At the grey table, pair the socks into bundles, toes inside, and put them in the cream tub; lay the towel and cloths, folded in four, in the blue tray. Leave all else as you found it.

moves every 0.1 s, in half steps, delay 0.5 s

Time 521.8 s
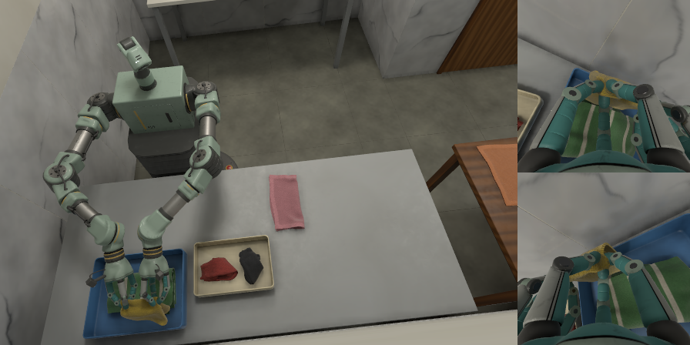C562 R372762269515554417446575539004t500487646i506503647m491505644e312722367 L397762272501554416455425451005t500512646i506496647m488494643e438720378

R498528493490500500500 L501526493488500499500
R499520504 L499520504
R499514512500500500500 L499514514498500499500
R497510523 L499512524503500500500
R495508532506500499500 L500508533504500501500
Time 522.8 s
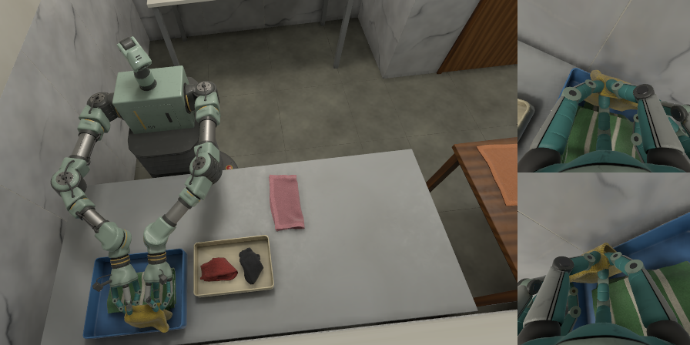C562 R372772267515549414447577534004t500487646i506503647m491504644e312731367 L397772269502549413454423456005t500512646i506496647m488494643e437729377

R495512542510500500500 L496512543509500502500
R496514540510500500500 L499512540510500500500
R497514539510500500500 L497516539512500501500
R497516539512500501500 L497518539512500501500
R497516536512500501500 L497518536510500500500
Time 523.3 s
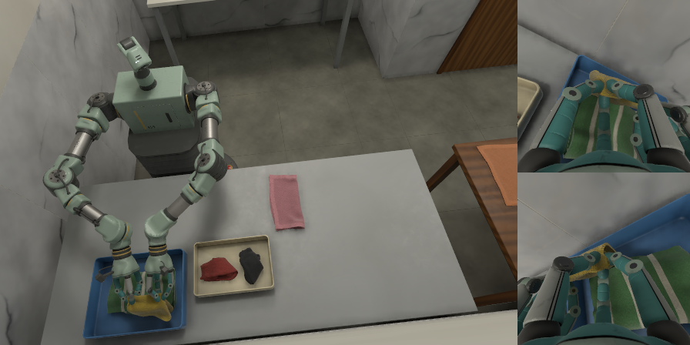C562 R371774275515553416446575538004t500487646i506503647m491504644e307728367 L396774278501553415454425453005t500512646i506496647m488494643e442725378

R497512526 L499512527507500501500
R499506517
hold
hold
hold
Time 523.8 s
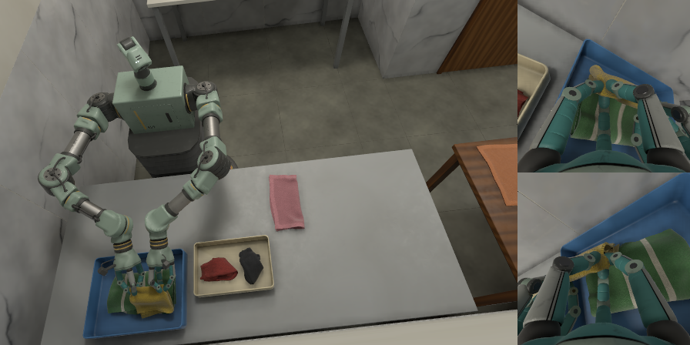C562 R370777282515559420446572543004t500487646i506503647m491505644e304727368 L395777285501558419455428448005t500512646i506496647m488494643e445723379

R499498504 L501498506
R499506512504500501500 L497504513504500501500
R497514520509500502500 L497512520509500502500
R495520526512500501500 L495518526513500500500
R495522526514500501500 L496522528514500501500
R495522526514500501500 L495522526514500501500
R496522525516500502500 L494522523514500501500
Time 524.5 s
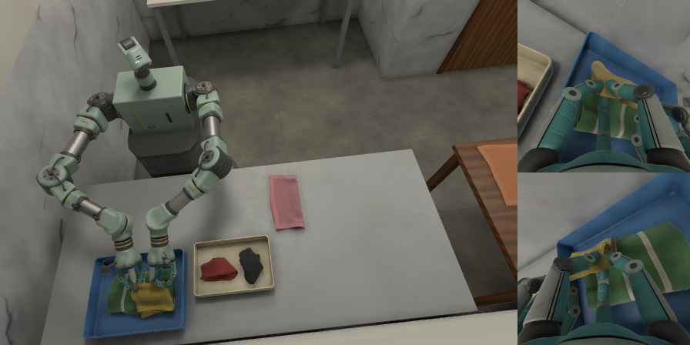C562 R370779285515560422446571545004t500487646i506503647m491505644e303726368 L395779287500560420455429446005t500512646i506496647m488494643e446723379

R495520522514500501500 L495520522514500501500
R495518519514500501500 L495520519514500501500
R495518516513502503500 L496518518514500501500
R495518516513502503500 L495518516514500501500
R496518515513500503500 L496518515513500500500
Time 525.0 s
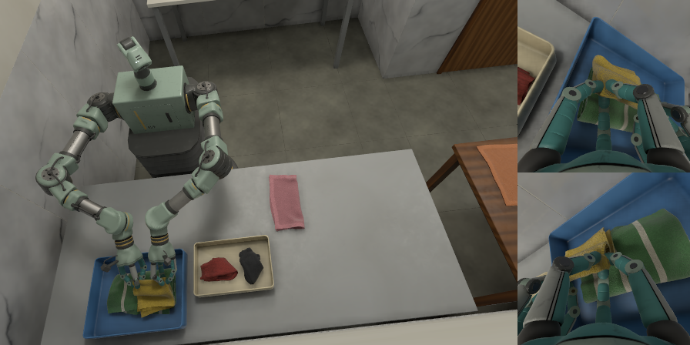C562 R369783289514567427445567550004t500487646i506503647m491505644e302727368 L394783291500566425455433440005t500512646i506496647m488494644e446723379

R496518515513500503500 L496518515513498500500
R496518515512500501500 L496518515513498500500
R496516515512500501500 L496516515512500501500
L499512512509500502500
R499504507 L498506509
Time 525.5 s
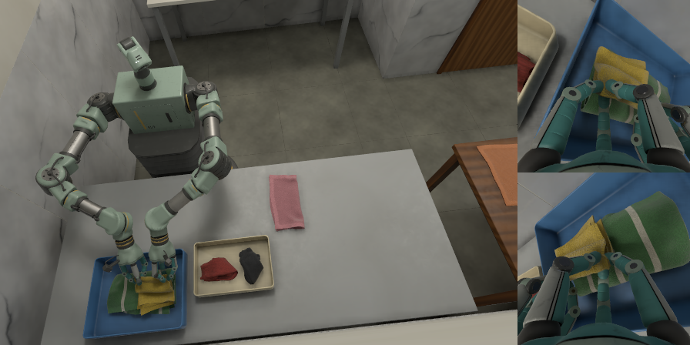C562 R368787292513573433445561557004t500487646i506503647m491505644e303727368 L393787294500573432456439434005t500511646i506496647m488493644e445724379

R499500504503500500500
R500498503
hold
hold
R499496507504500501500 L499496507503500500500
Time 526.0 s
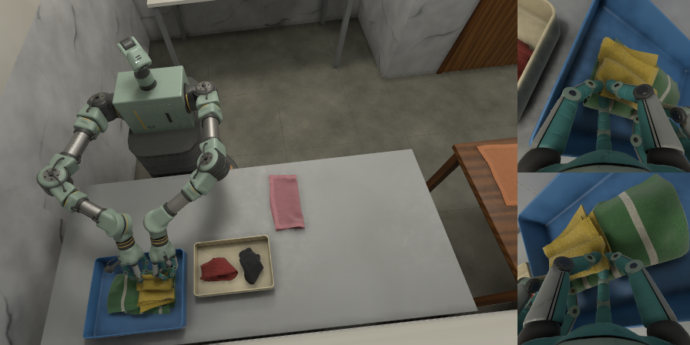C562 R367791294512578439444556561004t500487646i506503647m491505644e303728368 L393791297499578438456444430006t500511645i506496647m488493644e444725378

R499496512507500501500 L500494510507500501500
R499494514510500500500 L499494514510500500500
R499494514512500501500 L499494514512500501500
R499494514513500503500 L498494516514500501500
R499494514512500501500 L499494514512500501500
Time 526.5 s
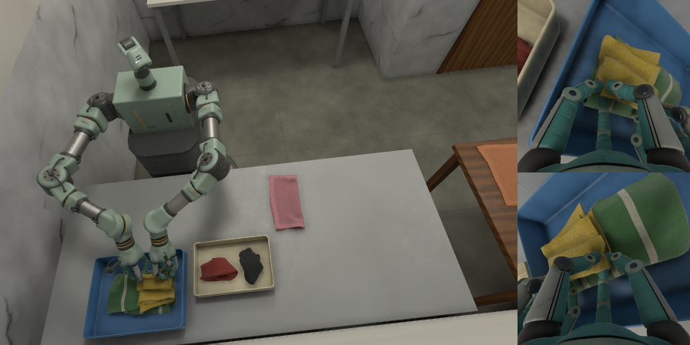C562 R367791294512579440444556561004t500487646i506503647m491505644e303728368 L392792297499579438457444429006t500511645i506496647m488493644e444725378

R499494512509500502500 L499494512510500500500
hold
hold
hold
hold
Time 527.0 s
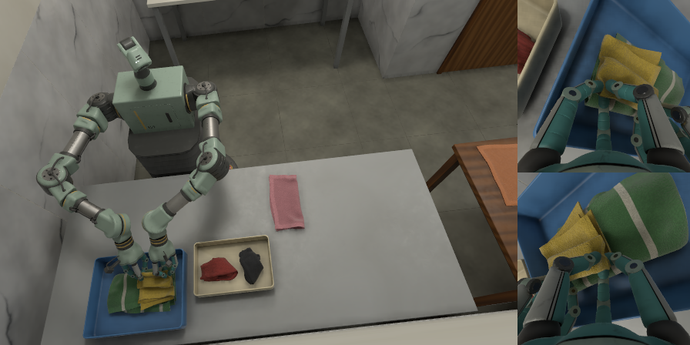C562 R367791297511583445444551565004t500487646i506503647m491505644e303726368 L392791299499583444457449425006t500511645i506496647m488493644e443724378

hold
hold
L502498501
hold
hold
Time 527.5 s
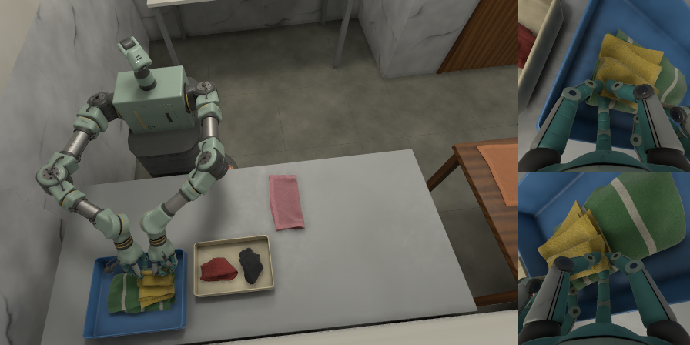C562 R367791298511585448443548567004t500487646i506503647m491505644e304726368 L392791300499585447457452424006t500511645i506496647m488493644e443723378

hold
R500496503501500498500i473484477 Li474516478
R499496504503500500500t500514492i481489484m515492490 L502496504502500501500t500488493i482511485m515508491
R499494504t500501498i498499495m502499499 L501494506t500500498i499502495m504502498
R499492504504500501500t500493500i511506499m492505502 L501492506504500501500t500509501i511495499m495497502
R501490506t500491501i513507499m490505503 L501490506t500510502i513494500m494496503
R499490507504500501500t500494502i510507501m492505503 L498488506504500501500i512493501
R498488506t500493501i509506501m492504501 L498488506504500501500t500507501i509495501m494496502
R498486506504500501500t500496500i504503500m496502500 L498486506t500504500i504497500m496498500
R498484506i503501500 L499484507503500500500t500502500m498499500
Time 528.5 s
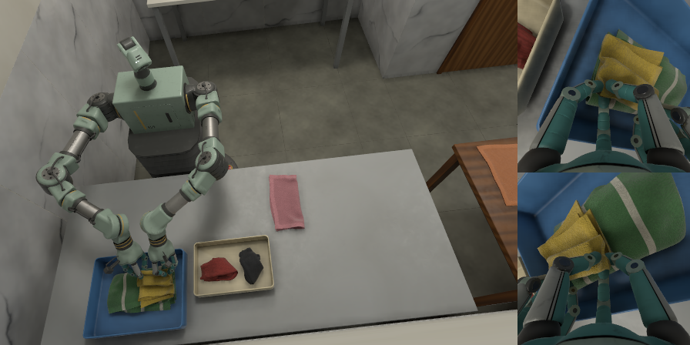C562 R367791298511585449443548567006t500487645i507504647m491505644e304725368 L392791300499585448457452423008t500513645i507495646m487493644e443723378

R498482509504500501500t500497500i503501500m497502500 L499482507503500500500t500503499i503498500m497499499
R497478510504500501500t500495500i505503500m495503500 L500478510506500499500t500505500i504498501m496498500
R496474512507502501500 L501472511507500501500t500504500
R494468513507502501500i503502500 L502468514507498501500
R495464516509502502500 L502464517507500501500i501499500
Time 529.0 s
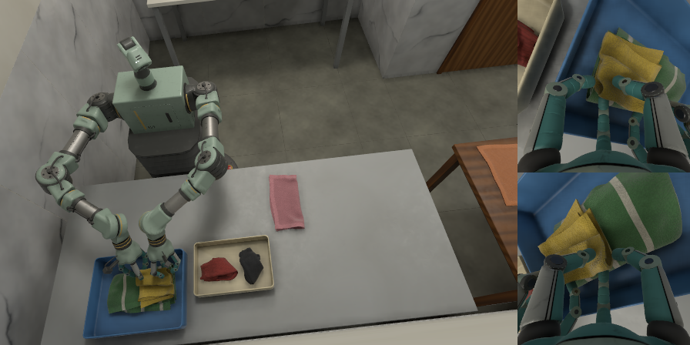C562 R366789298511587451443546569031t500476647i520512646m480512647e304724368 L392789301498587450457454422032t500524647i521488646m479488647e442722378

R495460519509500502500 L505460519508500499500
R494458521509500502500t500496500i504502500m497502500 L505458522508500499500t500503500i503498500m497498500
R494454523510500503500t500492500i507504500m493504500 L506456525511498499500t500508500i507496500m492496500
R495454526512500504500 L506454528514498498500t500508500m493496500
R494452531513502506500 L510452533514498498500
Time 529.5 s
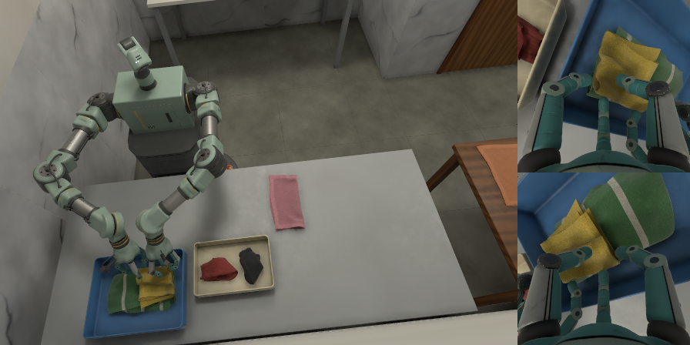C562 R366785300510589455443543571042t500471647i525515646m475514647e304720369 L392785302498588453457457420040t500529647i524486647m476486647e442719379

R496450535513502506500 L511450537514498498500
R495448539513502506500 L513448541514498498500
R495450542513502506500 L514448544515498497500
R495462532 L511460534
R498476522506500502500
